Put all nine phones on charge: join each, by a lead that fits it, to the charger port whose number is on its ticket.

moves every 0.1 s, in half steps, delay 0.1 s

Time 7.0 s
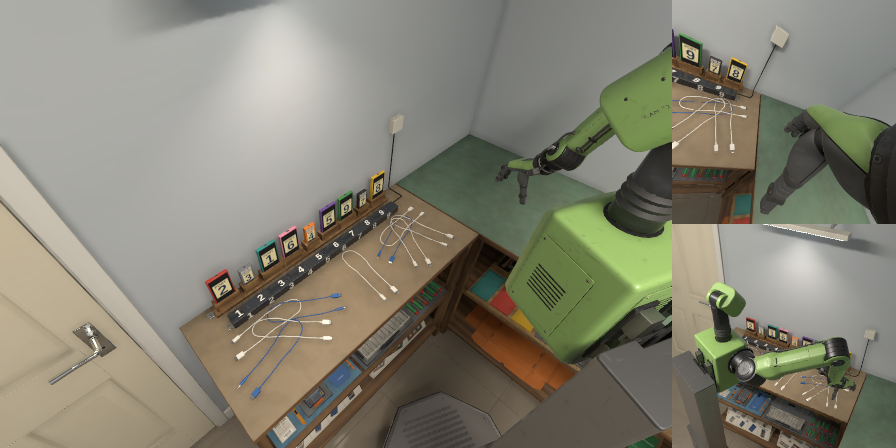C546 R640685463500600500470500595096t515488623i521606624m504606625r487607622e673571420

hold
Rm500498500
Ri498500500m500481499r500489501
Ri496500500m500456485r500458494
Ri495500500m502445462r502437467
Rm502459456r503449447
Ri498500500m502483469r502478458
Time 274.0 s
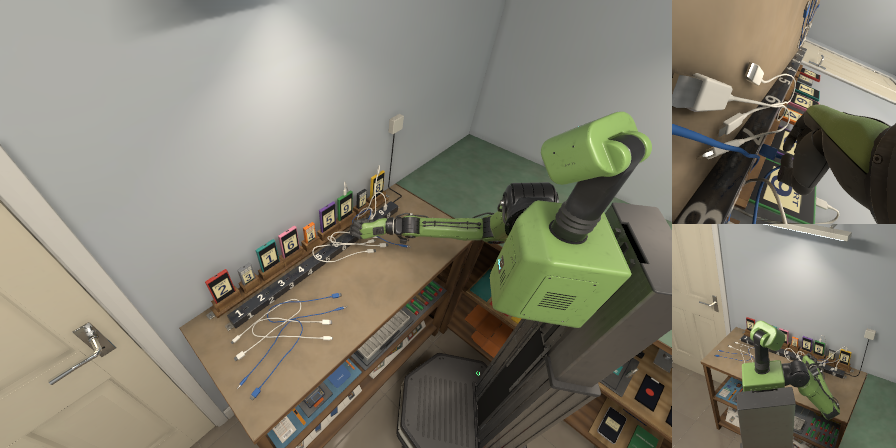C546 R516744486438523575423496437005t514534605i518562608m506544570r490540564e636721454

Rt506492502
R500500500t502499501m500500502
R506496494500498500500t499503500m500500502
R514496487501496498500t498504499
R528496478500494496500t499503499
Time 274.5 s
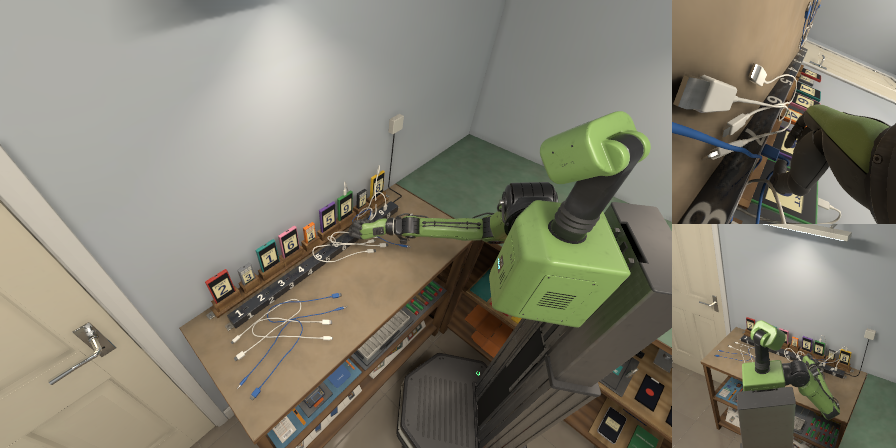C546 R517744486437524574423496436012t518528607i517564608m506544573r490540566e637721454

R540492472499492493500
R554480468498490487500
R562470465497490480500
R560458464496496473500
R554454468497502471500
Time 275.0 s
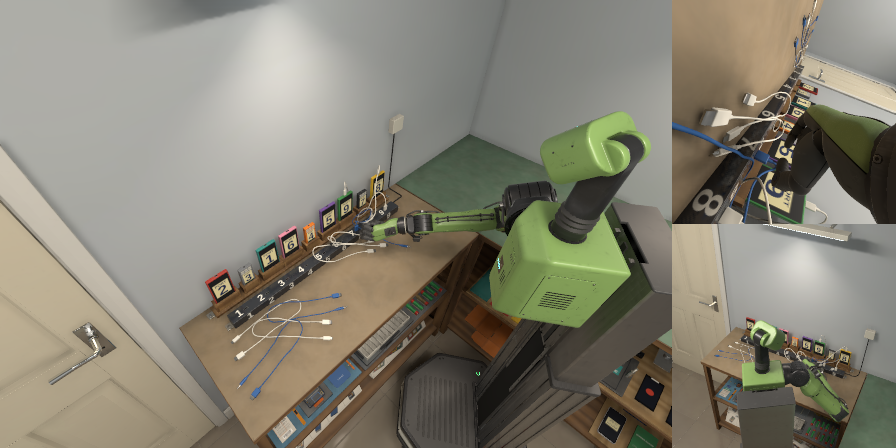C546 R529740478435533569428504431010t518530606i517564608m506544574r490540566e650708465

R534468480499504481500
R513488493
hold
hold
hold
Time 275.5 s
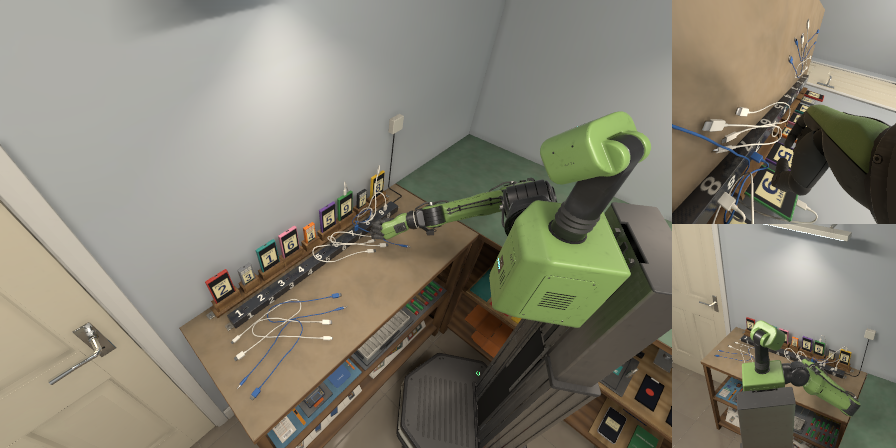C546 R535735474441540570428512432010t518530606i517564608m506544574r490540566e652701471

B500500498
B500500489
B500500473
B500500461
R502498501500500500500 B500500461
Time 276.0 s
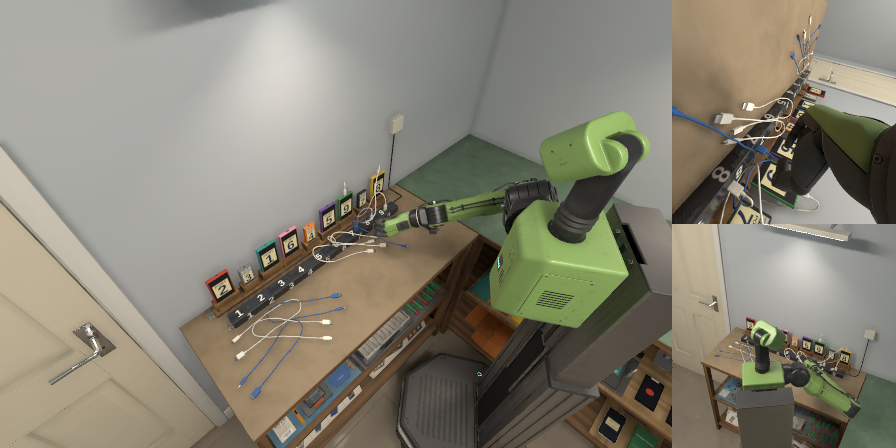C546 R540735479444540573425512435010t518530606i517564608m506544574r490540566e655701470

B500500475
hold
R497500497
hold
hold
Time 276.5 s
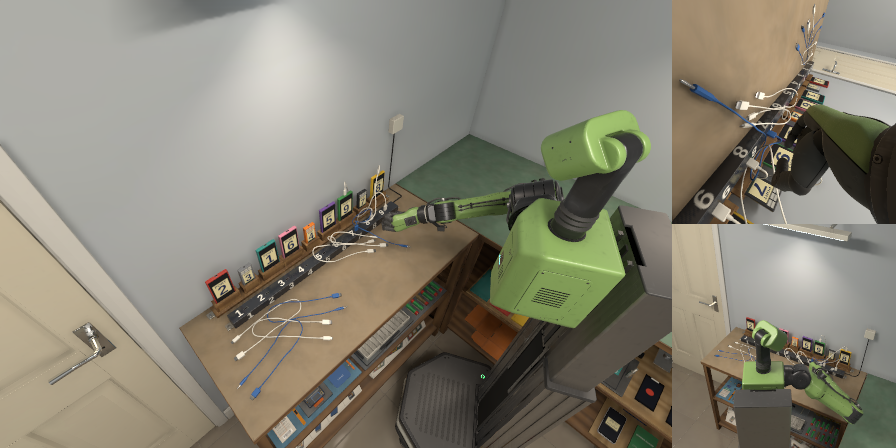C546 R547735484449540576421512440010t518530606i517564608m506544574r490540566e663701468

R502500501
hold
hold
R500498500500498500500t500499500i500499500
R500494500497492503500t500500499i500498499
